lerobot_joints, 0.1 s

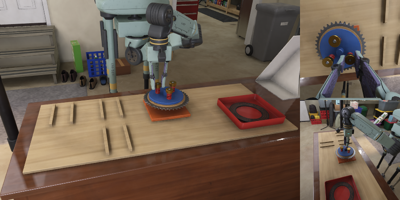R joints -44 114 69 83 67 112 -41, 726 -25 120, 0 0 -100, -14 -99 0, 25. Torso joints 604. Base. Camera 1520 -257 520, -84 21 -50, 24 97 1
{"j1.pos": -43.6, "j2.pos": 113.9, "j3.pos": 69.2, "j4.pos": 83.1, "j5.pos": 67.1, "j6.pos": 111.8, "j7.pos": -40.6, "grip.pos": 20, "t1.pos": 603.5, "forward.pos": 0.0, "left.pos": 0.0, "turn_left.pos": 0.0}

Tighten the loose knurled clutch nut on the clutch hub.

{"j1.pos": -42.9, "j2.pos": 112.6, "j3.pos": 67.7, "j4.pos": 83.1, "j5.pos": 68.5, "j6.pos": 113.1, "j7.pos": -12.3, "grip.pos": 13, "t1.pos": 602.3, "forward.pos": -0.1, "left.pos": -0.2, "turn_left.pos": 0.0}
